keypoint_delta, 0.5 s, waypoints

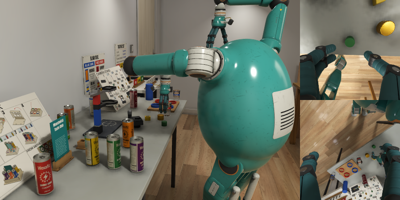R 368 61 1415, 0 100 0, -77 0 -64, 126, tips 0 -75 146, 12 74 147, -12 74 147. L 84 421 1409, -1 100 -1, 28 1 96, 57, tips 0 38 146, 12 -36 146, -12 -37 146. Base. Camera 523, 0 25 97, 100 0 0

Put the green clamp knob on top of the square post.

R500500500 L499525500500500500500500500t500500500i500500500m500500500 B500500500
